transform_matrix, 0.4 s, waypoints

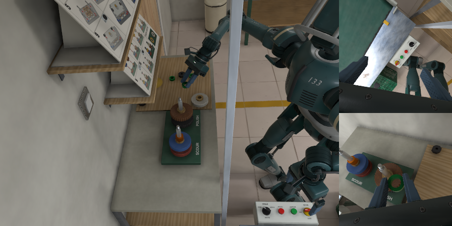R 501 -295 1020, 68 15 -72, 21 -98 -1, 31. L 349 360 1012, 0 0 -100, 0 -100 0, 110. Base. Camera 781 654 1906, -13 -66 -74, -94 31 -12
right matrix: 0.701 0.210 0.681 0.501 0.147 -0.978 0.151 -0.295 0.698 -0.006 -0.717 1.020; gripper: 0.031
left matrix: 1.000 0.001 0.000 0.349 0.001 -1.000 0.001 0.360 0.001 -0.001 -1.000 1.012; gripper: 0.110
base: 0.000 0.000 0.000

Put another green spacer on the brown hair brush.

right matrix: 0.696 0.212 0.686 0.548 0.147 -0.977 0.153 -0.247 0.703 -0.006 -0.712 1.018; gripper: 0.000
left matrix: 1.000 0.001 0.000 0.349 0.001 -1.000 0.000 0.361 0.000 0.000 -1.000 1.012
